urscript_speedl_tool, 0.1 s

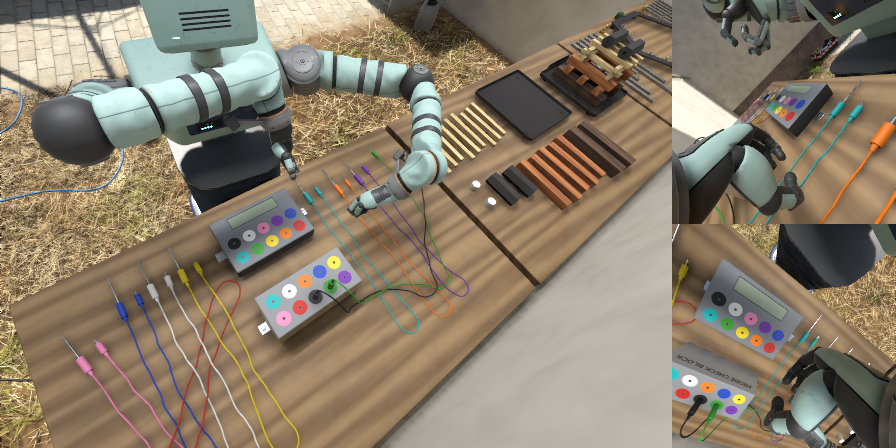R -13 549 388, 45 40 -80, 5 88 47, 11, tips 14 23 91, 15 56 92, 5 37 63. L 158 687 400, -12 99 2, 89 10 44, 10, tips 15 -23 90, 15 -55 91, 5 -36 62. Base. Camera 1584, 12 88 46, 99 -14 0

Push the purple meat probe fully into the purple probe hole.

speedl(in_tool([0.000, 0.000, 0.000, 0.00, 0.00, 0.00]), a=5) # right
rq_move(222) # right
set_thumb([0.000, 0.000, 0.000]) # right
set_index([0.000, 0.000, 0.000]) # right
set_middle([0.000, 0.000, 0.000]) # right
speedl(in_tool([0.110, 0.153, 0.079, -0.09, 1.06, -0.34]), a=5) # left
rq_move(221) # left
set_thumb([0.000, 0.000, 0.000]) # left
set_index([0.000, 0.000, 0.000]) # left
set_middle([0.000, 0.000, 0.000]) # left
set_base([0.000, 0.000, 0.00])
